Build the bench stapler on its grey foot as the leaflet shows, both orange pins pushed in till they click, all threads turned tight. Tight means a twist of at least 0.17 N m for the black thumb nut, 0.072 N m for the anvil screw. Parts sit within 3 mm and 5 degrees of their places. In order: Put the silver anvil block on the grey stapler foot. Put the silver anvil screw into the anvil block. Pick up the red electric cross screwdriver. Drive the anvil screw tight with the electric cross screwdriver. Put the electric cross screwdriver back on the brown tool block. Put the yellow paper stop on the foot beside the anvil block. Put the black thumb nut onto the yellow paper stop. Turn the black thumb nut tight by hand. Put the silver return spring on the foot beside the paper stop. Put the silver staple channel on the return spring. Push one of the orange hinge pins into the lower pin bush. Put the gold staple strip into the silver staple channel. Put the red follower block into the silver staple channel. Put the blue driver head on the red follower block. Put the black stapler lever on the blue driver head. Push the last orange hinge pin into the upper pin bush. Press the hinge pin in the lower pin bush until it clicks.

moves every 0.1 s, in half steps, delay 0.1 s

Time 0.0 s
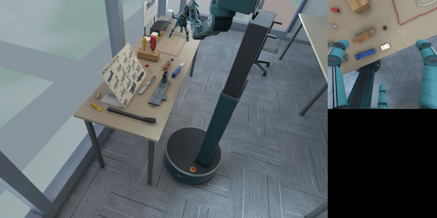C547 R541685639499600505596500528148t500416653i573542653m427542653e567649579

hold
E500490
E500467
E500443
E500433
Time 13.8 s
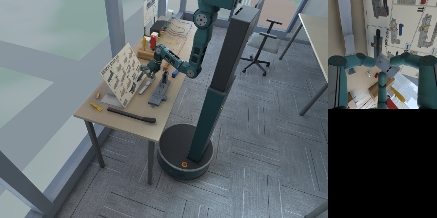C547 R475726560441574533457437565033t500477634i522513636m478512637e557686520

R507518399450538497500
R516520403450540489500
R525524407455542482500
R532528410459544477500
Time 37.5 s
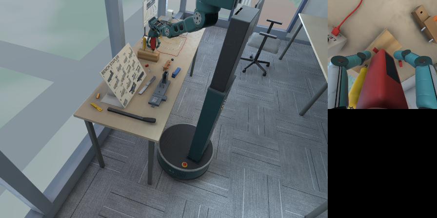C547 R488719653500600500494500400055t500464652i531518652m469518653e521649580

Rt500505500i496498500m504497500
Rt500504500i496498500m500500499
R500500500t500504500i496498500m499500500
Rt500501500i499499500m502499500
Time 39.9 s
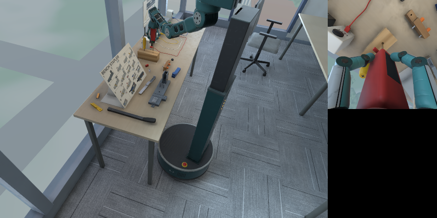C547 R488700653500600500494500400041t500473651i524514651m473516652e521650579

Ri471485484
R500498500i471485484
Ri471485484
R500492488504500502500i471486484
R498484464510498506500i471486484
R495484438516496512500i471486484
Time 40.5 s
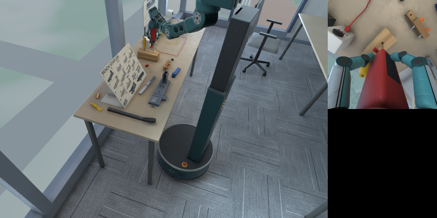C547 R488699652499600501494501400041t500473651i524514651m473516652e522652578

R496492417520496514500i471486484
R497500403522494515500i471486484
R499504397521492516500i471486484
R500506396518492515500i471486484
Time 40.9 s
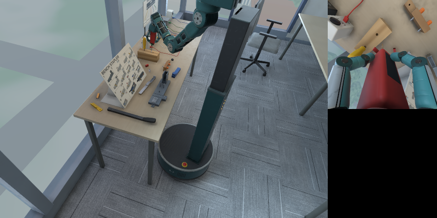C547 R486698635489598516497515401041t500473651i524514651m473516652e528670560

R503508397517490513500i471486484
R505508396514488513500i471486484
R507506397511488512500i471486484
R507506397509486508500i471486484
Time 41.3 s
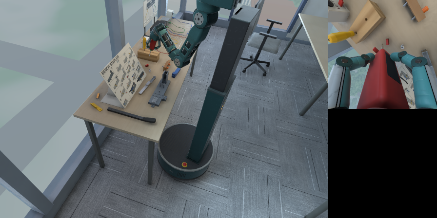C547 R487700613477593527502528404041t500473651i524514651m473516652e541682538

R508508398506486506500i471486484
R508510398503484505500i470486484
R508510398502482503500i470487484
R507510399502482499500i470487484
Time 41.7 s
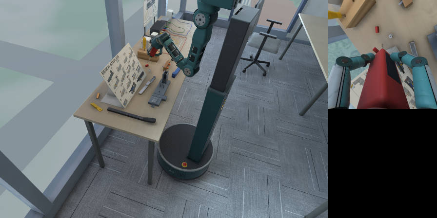C547 R489701590469590530510534407041t500473651i524514651m473516652e556686521

R504512399500480496500i470487484
R501514398499478494500i470487484
R500514399498478492500i470487484
R498512400496476489500i470487484
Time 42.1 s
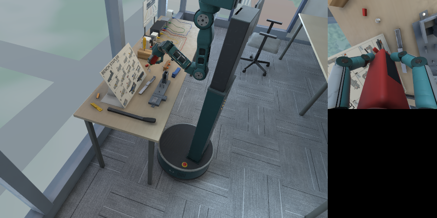C547 R490704567467591526525535410041t500473651i524514651m473516652e570685515

R498510400496474486500i470487484
R500508399496472481500i470487484
R501504398494470481500i470487484
R503500397493468479500i470487484m532481481
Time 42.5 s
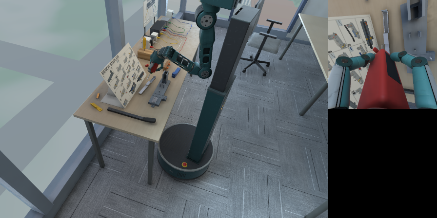C547 R490706545472594519545530416041t500473651i524514651m473516652e575684520

R507496397492466474500i470487484
R510492397491464473500i470487484
R514492400490462474500i470487484
R516498408488464475500i470488484
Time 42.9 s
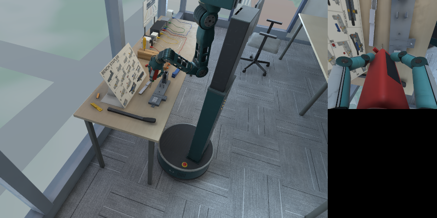C547 R492706523485598509568517429041t500473651i524514651m473516652e567685523

R514510428488472479500i470488484
R509516451492482486500i470488484
R504510479496492493500i470488484
Ri470488484
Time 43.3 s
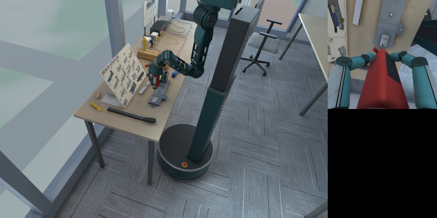C547 R496708506499600501583502444041t500473651i524514651m473516652e561686521

R500498500i470488484
Ri470488484
R499500498i470488485
R497508499497500499500i470488485
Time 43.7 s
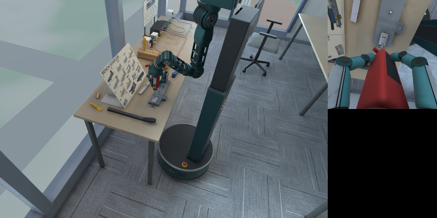C547 R496708506500600500584501445041t500473651i524514651m473516652e561686521

R498512501i470488485
R500512500i470488485
R500510500i470488485
R500510500i470488485
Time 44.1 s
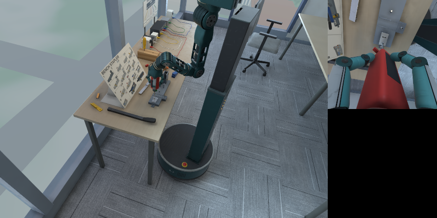C547 R495711506500600499584500445041t500473651i524514651m473516652e562686522

R500508500i470488485
Ri470488485
Rt499521491i470488485m531482482
Rt499521491i470488485
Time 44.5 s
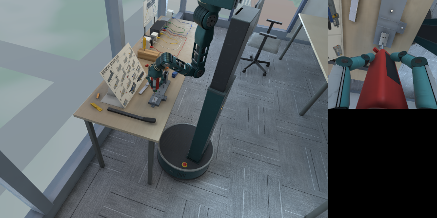C547 R495712506500600499584500445041t500473651i524514651m473516652e562685522

Rt499521491i470488485
Ri470489485m532481482
Ri470489485
Rt499521491i470489485
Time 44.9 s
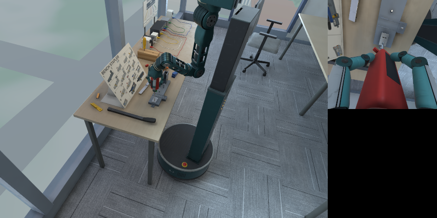C547 R495712506500600499584500445041t500473651i524514651m473516652e562686522

Rt499521491i470489485m531482482
Rt499521491i470489486
Rt499521491i471489486
R502506499t499521491i471489486m532481482
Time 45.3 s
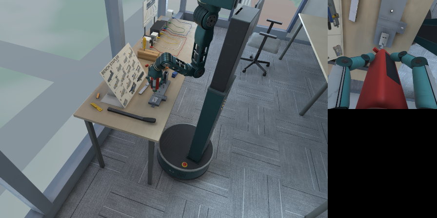C547 R495712506500600499584500445041t500473651i524514651m473516652e562686522

Ri471489485
Rt499521491i471489486
R501506502t499521491i471489486m531481482
Rt499521491i471489486
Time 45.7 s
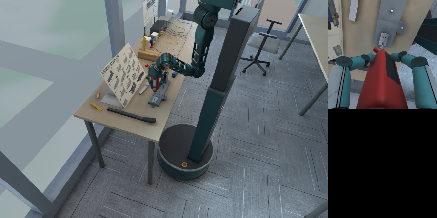C547 R495712505500600499584500445041t500473651i524514651m473516652e562686522

Rt499521491i471489486
Rt499521491i471489486
Rt499521491i471489486
Rt499521491i471489486
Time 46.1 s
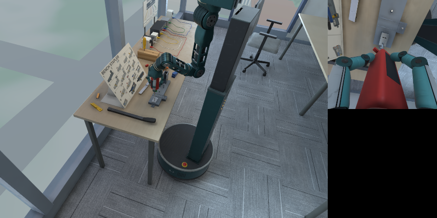C547 R495712506500600499584500445041t500473651i524514651m473516652e563686522

Rt499521491i471489486
R502506499t499521491i471489486
Rt499521491i471490486
Rt499521491i471490486
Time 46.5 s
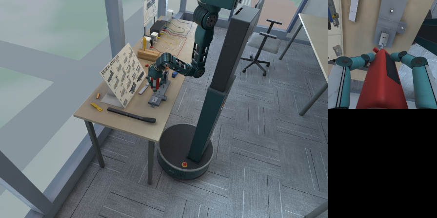C547 R495712506499600499584500445041t500473651i524514651m473516652e563686522

R500506500t499521491i471490486
Rt499521491i471490486
Rt499521491i471490486
Rt499521491i471490486
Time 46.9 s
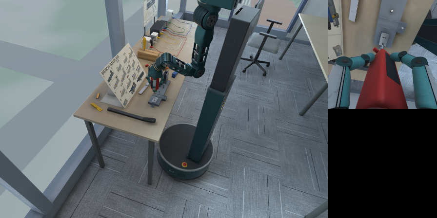C547 R495712506500600499584500445041t500473651i524514651m473516652e563686522

Rt499521491i471490486
Rt499521491i471490486
R503508501t499521491i471490486
Rt499521491i471490486
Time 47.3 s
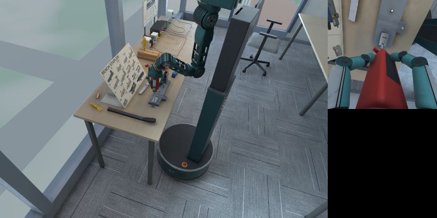C547 R495712506500600499584500445041t500473651i524514651m473516652e563686522

Rt499521491i471490486
Rt499521491i471490486
Rt499521491i471490486
Rt499521491i471490487
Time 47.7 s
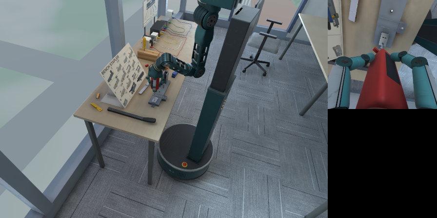C547 R495712506499600499584500445041t500473651i524514651m473516652e563686522

Rt499521491i471490487
Rt499521491i471490487
R500508500t499521491i471490486
Rt499521491i471491486
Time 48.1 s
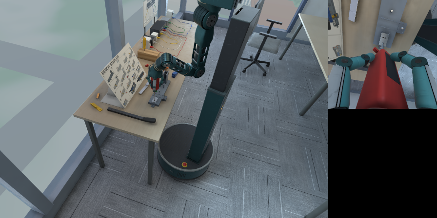C547 R495712506499600499584500445041t500473651i524514651m473516652e563686522

Rt499521491i471491487
Rt499521491i471491487
Rt499521491i471491487
Rt499521491i471491487
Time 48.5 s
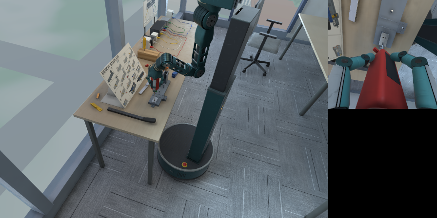C547 R495713506499600499584500445041t500473651i524514651m473516652e563686522

Rt499521491i471491486
Rt499521491i471491486m532481481
Rt499521491i471491487
Rt499521491i471491487
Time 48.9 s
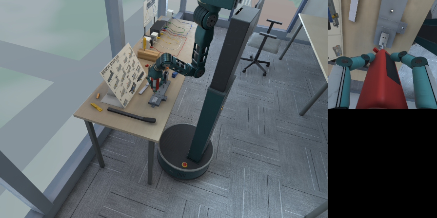C547 R495713506499600499584500445041t500473651i524514651m473516652e563686522

R500506500t499521491i471491487m532481481
Rt499521491i471491487
Rt499521491i471491487
Rt499521491i471491487m532481481
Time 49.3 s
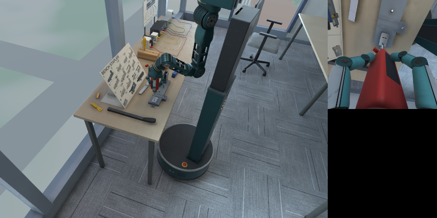C547 R495713506500600499584500445041t500473651i524514651m473516652e563686522

Rt499521491i471491487m532481481
Rt499521491i471491487m532481481
Rt499520491i471491487
Rt499520491i471491487
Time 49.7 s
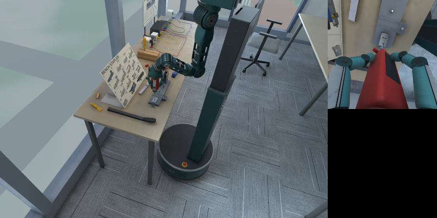C547 R495713506500600499584500446041t500473651i525514651m473516652e563686522

Rt499520491i471491487
Rt499520491i471491487
R500506500500504500500t499520491i471491487
Rt499520491i471492487
Rt499520491i471492487
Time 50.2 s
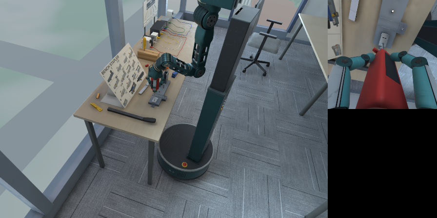C547 R495713506499600499585500447041t500473651i525514651m473516652e563685522

Rt499520491i471492487
Rt499520491i471492487
Rt499520491i471492487
Rt499520491i471492487
R500500500t499520491i471492487m532481481
R500480504500506500500t499520491i471492487m532481481
R497462518503510505500t499520491i471492487m532481481
R490454554509522516500t500523490i471483483m531482483
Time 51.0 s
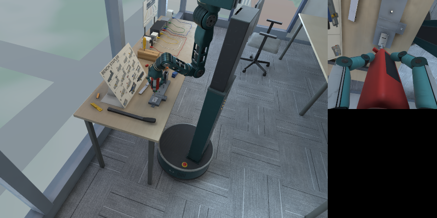C547 R496712506500600500584500446042t500473651i525514652m472516653e563686522

R484454588514534524500
R490486603515536522500
R486504605513534523500
R484508604511532524500
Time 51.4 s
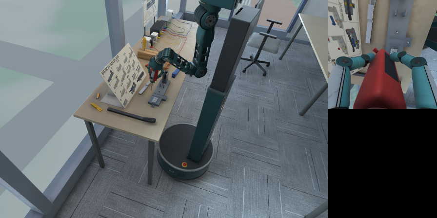C547 R492706525485598510568518429041t500473651i524514652m472516653e566685522

R486504605510530522500
R491498604509530520500
R494494605506528519500
R495490607506524518500
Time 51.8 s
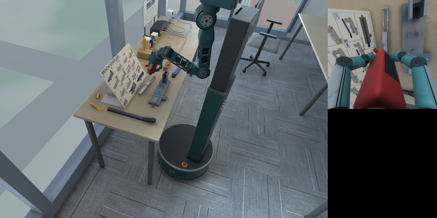C547 R488707549474594521547531417041t500473651i524514652m472516653e572684520

R495488607504524514500
R495486604500524512500
R495482604499522510500
R496482606499520505500
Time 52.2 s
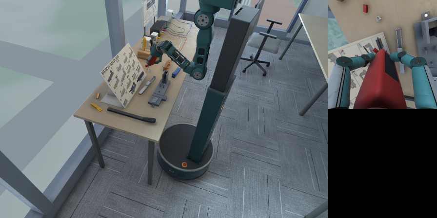C547 R487704572468591526528535411041t500473651i524514652m472516653e566685516

R497482608497520502500
R498484605495520499500
R496486606493520495500
R497486608492518493500
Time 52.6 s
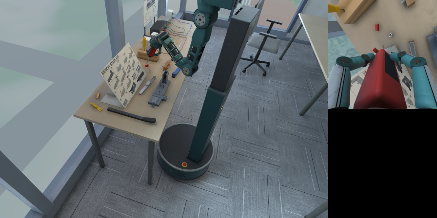C547 R486701596472592527514532406041t500473651i524514652m472516653e552685525

R497486608490518490500
R499488607487518489500
R500488608486516487500
R502488607483514487500
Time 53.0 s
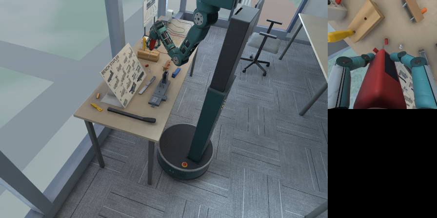C547 R486699619482596521503522402041t500473651i524514652m472516653e537680543

R501488606480512486500
R500492601480510486500
R502498596483508487500
R503510577486506487500
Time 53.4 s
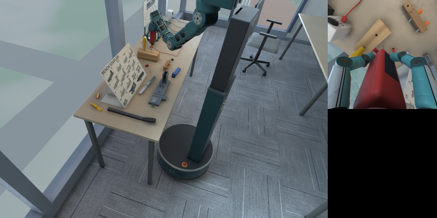C547 R487698642494600507496507400041t500473651i524514652m472516653e526664566

R502518556489506493500
R500512528495504496500i472485484m532481482
R500502507
hold
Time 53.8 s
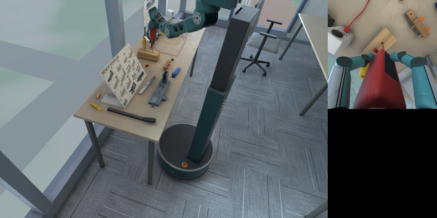C547 R487700653500600499493499400041t500473651i524514652m472516653e521649579

hold
hold
hold
R499502498503500501500
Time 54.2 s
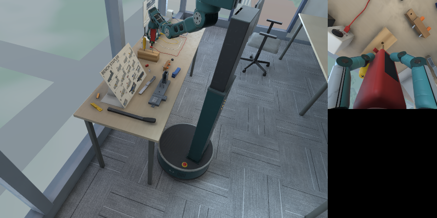C547 R487701652500600500493500400041t500473651i524514652m472516653e521650579

R500506496506502499500
R500508496505502497500
R499506498505502497500
R502510499
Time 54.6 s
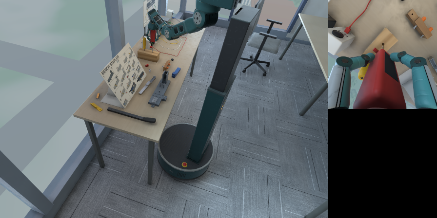C547 R487702652501600503492503400041t500473651i524514652m472516653e521652577

R502512499
R502508499
hold
R499498498
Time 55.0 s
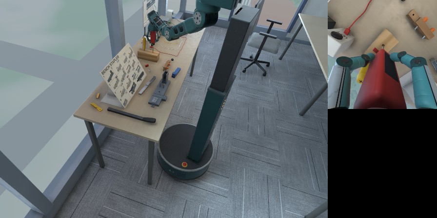C547 R487705652501600504491504400041t500473651i524514652m472516653e521652577

hold
Ri472485484
Ri472485484
R500508500i472485484
R500528500i472485484
R499542498i472486484
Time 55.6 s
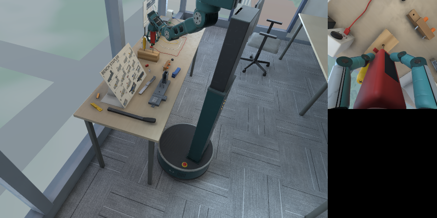C547 R487706652502600505491505400041t500473651i524514652m472516653e521652577

R499546498i472486484
R499544498i472486484
R499540498i472486484
R499528498i472486484
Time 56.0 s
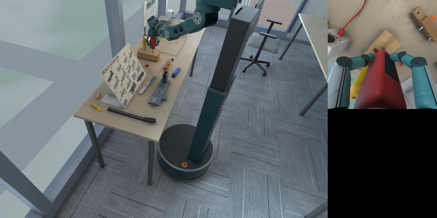C547 R487716652502600504491504400041t500473651i524514652m472516653e521652577

R499510498499500503500i472486484
Ri472486485
Ri472486485
Ri472486485
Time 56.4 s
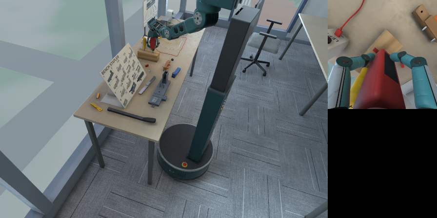C547 R487718652501600505491505400041t500473651i524514652m472516653e521651577

R499508498t500513495i484492493m519489492
Rt500501500i498499500m502499500
Rt500499500i501500500m499500500
Rt500499500i501501500m499501500
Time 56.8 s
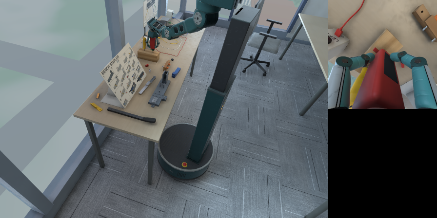C547 R487718652501600505491505400042t500472652i524514652m471517653e520651578

Rt500498500i501501500m499501500
R501506497t500498500i502501500m498501500
Rt500491500i508505500m494503499
Rt500489500i513507500m492505499
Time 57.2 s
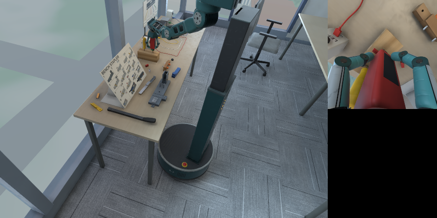C547 R487719652501600504491504400048t500470652i526515652m469518653e521651577

Ri511506500m495503499
Rt500495500i505503500m498501500
hold
hold
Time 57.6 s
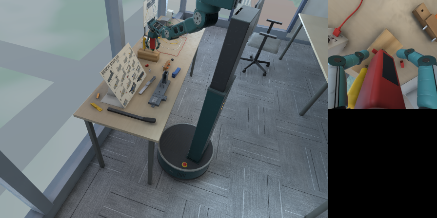C547 R487719652501600504491504400068t500459652i537522652m463521652e521651577

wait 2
R500488500t500499501
R500476500
R500468500
R500464500
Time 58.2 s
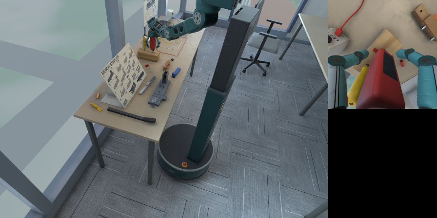C547 R487717652501600504491504400069t500458653i537521652m463521652e521652577

R500456500
R500448500
R500438500
R499430498502498499500t500503500i498499501m502499500
